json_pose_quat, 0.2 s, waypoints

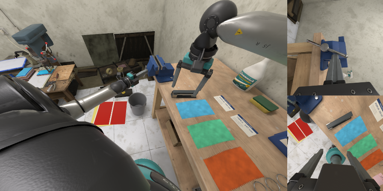R 398 50 970, 0 0 -100, 0 -100 0, 80. L 513 311 879, 98 -21 -3, 3 1 100, 0. Camera 74 42 1259, 53 35 -77, 55 -84 0
{"right": {"position": [0.398, 0.050, 0.970], "rotation": [0.000, -1.000, 0.000, 0.000], "gripper": 0.080}, "left": {"position": [0.513, 0.311, 0.879], "rotation": [0.544, 0.556, 0.455, 0.433], "gripper": 0.000}}

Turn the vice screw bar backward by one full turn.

{"left": {"position": [0.558, 0.358, 0.893], "rotation": [0.547, 0.552, 0.449, 0.441]}}
